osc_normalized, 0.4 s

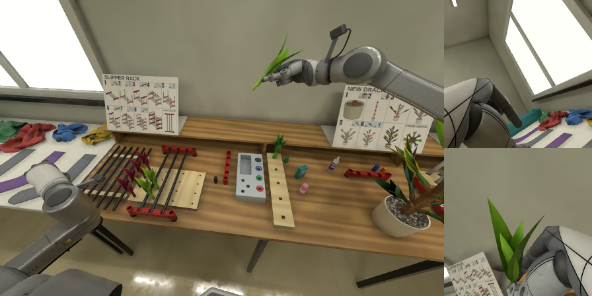R 683 4 511, -11 93 -36, 99 5 -15, 0, tips 17 40 133, 17 61 134, 7 49 68, -11 46 60. L 354 637 261, 34 65 -68, -15 -68 -72, 14, tips 15 -29 134, 17 -72 135, 7 -47 80, -11 -44 71. Base. Camera 136 20 712, 71 16 -69, 22 -98 0

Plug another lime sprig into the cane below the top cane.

[0.001, 0.003, -0.001, 0.000, 0.000, 0.000, 1.00, 0.000, 0.000, 0.000, 0.000, 0.000, 0.000, 0.000, 0.000, 0.000, 0.000, 0.000, 0.000, 0.001, 0.002, -0.002, 0.000, 0.000, 0.000, 0.73, 0.000, 0.000, 0.000, 0.000, 0.000, 0.000, 0.000, 0.000, 0.000, 0.000, 0.000, 0.000, 0.211, -0.744, -0.306]
